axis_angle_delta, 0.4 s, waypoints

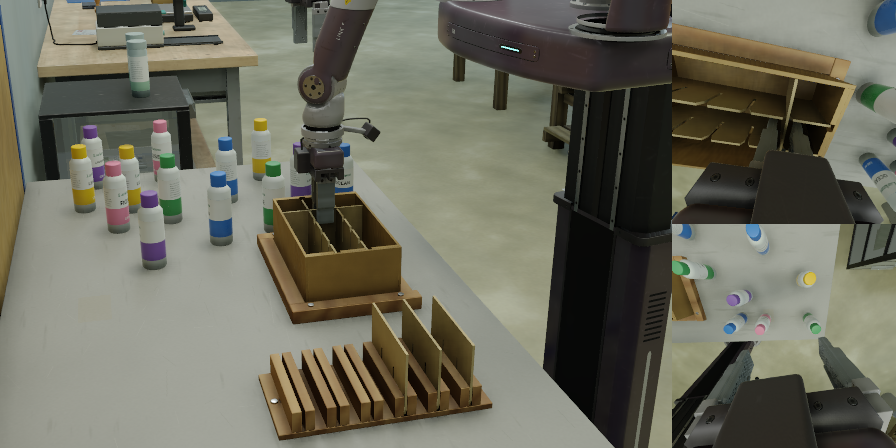R 239 -500 302, 0 0 -100, 0 -100 0, 94. L 365 -136 83, 0 0 -100, -16 -99 0, 21. Base. Camera 906 1162 625, -37 -85 -37, -92 40 0

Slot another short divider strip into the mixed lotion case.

right position: 0.0 0.0 0.0; rotation: -0.70 -0.71 -0.04 0.1
left position: 0.3 1.5 7.3; rotation: 0.06 0.00 1.00 6.4
base: 0.0 0.0 0.0
